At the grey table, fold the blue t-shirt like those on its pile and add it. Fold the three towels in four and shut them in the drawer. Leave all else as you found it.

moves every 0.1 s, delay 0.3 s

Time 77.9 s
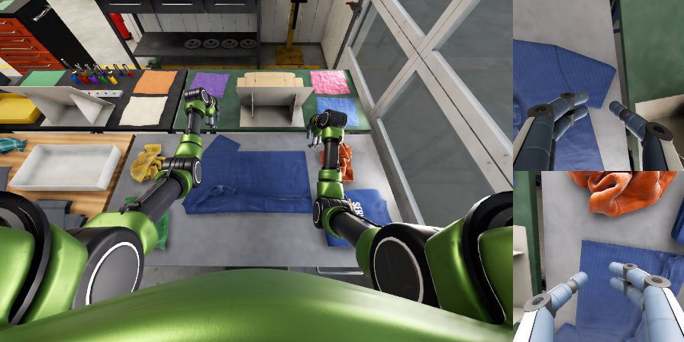C562 R567682391500600503524503403031t500476645i512523647m488523646e560645287 L443682421501600503528497596029t500524645i512478647m488478647e441624314 E500562

hold
hold
hold
hold
hold
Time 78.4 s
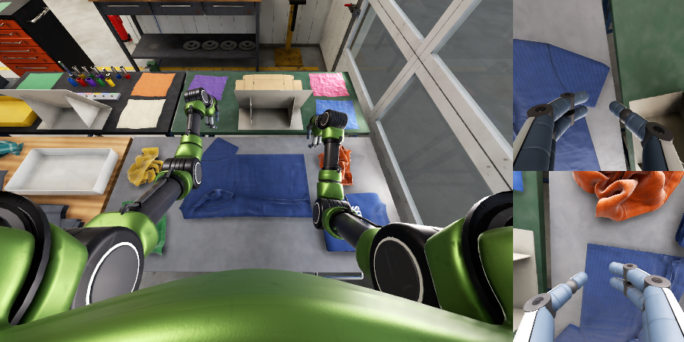C562 R567681392500600504524504403031t500476645i512523647m488523646e561645289 L444681422501600504528496596029t500524645i512478647m488478647e442625316 E500562

hold
hold
hold
hold
hold
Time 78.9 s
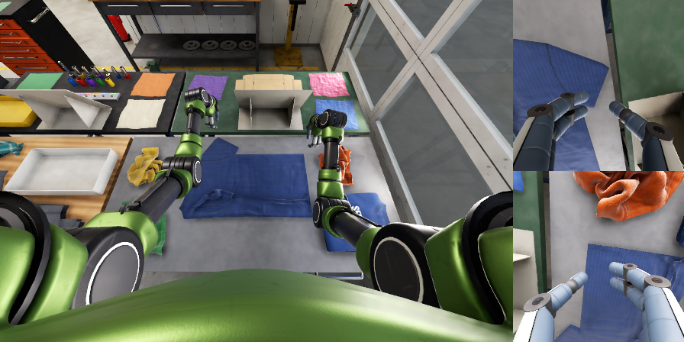C562 R567682392500600503524503403031t500476645i512523647m488523646e560644288 L444682422501600503528497596029t500524645i512478647m488478647e442624315 E500562

hold
R500500499 L500500499
R500503499e500503502 L500504498e500502502
R500510498e500510502 L500510498e500509502
R500519498e500518502 L500518498e500517502
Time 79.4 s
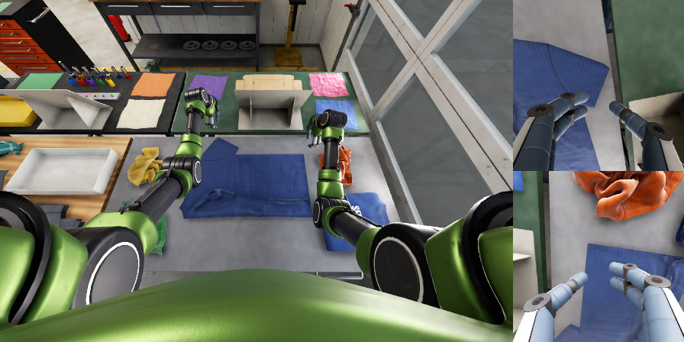C562 R567682392500600503524503403031t500476645i512523647m488523646e561644289 L444682422501600504528496596029t500524645i512478647m488478647e442624316 E500562

R500527499e500524502 L500526499e500521503
R500532500e500526501 L500531499e500523503
R500530500e500526502 L500530499e500524503
R500527499e500526502 L500527499e500524502
R500526498e500526502 L500526498e500524502
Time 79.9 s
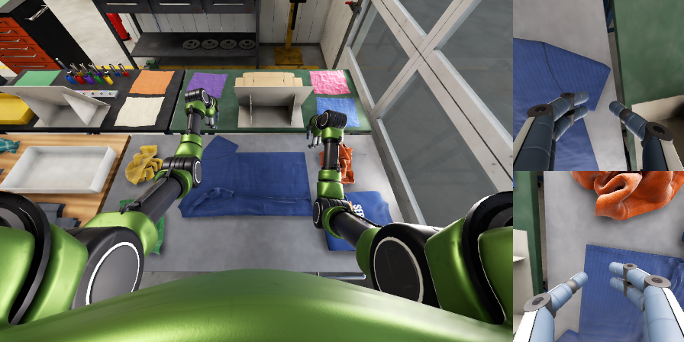C562 R567683392500600503524503403031t500476645i512523647m488523646e561645289 L444683422501600503528496596029t500524645i512478647m488478647e442624316 E500562

R500525498e500525502 L500525498e500524502
R500525499e500525502 L500525498e500523502
R500524499e500525502 L500524499e500523503
R499525499e500525502 L500524499e500523503
R499524499e500525502 L500524499e500523503
